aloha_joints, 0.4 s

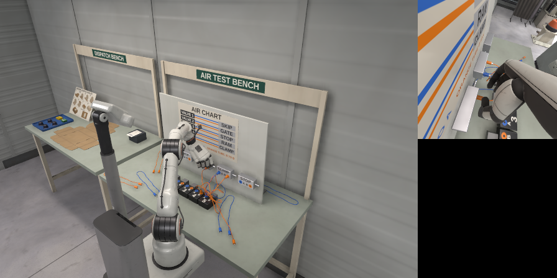R joints -37 40 68 -59 98 120, 677 303 1032, 34 15 -93, -14 -97 -21, 17, tips 25 39 155, 24 92 156, 9 62 105, -14 58 90, -31 57 82. Torso joints 547. Base. Camera -537 -763 2063, 67 57 -46, 64 -77 -2
[-0.645, 0.696, 1.183, -1.036, 1.719, 2.088, 0.12, 0.025, 0.039, 0.155, 0.024, 0.092, 0.156, 0.009, 0.062, 0.105, -0.014, 0.058, 0.090, -0.031, 0.057, 0.082, 0.547, 0.000, 0.000, 0.000]

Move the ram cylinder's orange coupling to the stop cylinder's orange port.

[-0.658, 0.651, 1.227, -1.040, 1.735, 2.091, 0.10, 0.024, 0.042, 0.154, 0.025, 0.092, 0.156, 0.009, 0.062, 0.105, -0.014, 0.058, 0.093, -0.030, 0.057, 0.084, 0.547, 0.000, 0.000, 0.000]
